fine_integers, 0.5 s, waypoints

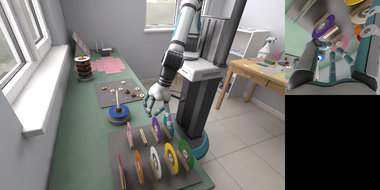R 500 397 177, 29 3 -96, 96 -5 29, 21, tips 0 -16 145, 110 -36 131, 12 16 145, -12 16 145, -111 -36 131. Base. Camera 720 864 606, -29 -79 -54, -94 33 2
49991,39739,17698,21253,20291,3481,2116,0,-1603,14450,11050,-3591,13142,1167,1560,14494,-1191,1636,14468,-11111,-3605,13057,0,0,0

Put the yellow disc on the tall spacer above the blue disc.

48104,55792,15419,21964,20535,3689,2620,0,-2113,14679,11350,-3691,12842,1267,1760,14694,-1265,1756,14600,-11311,-3705,12857,-6,17,1
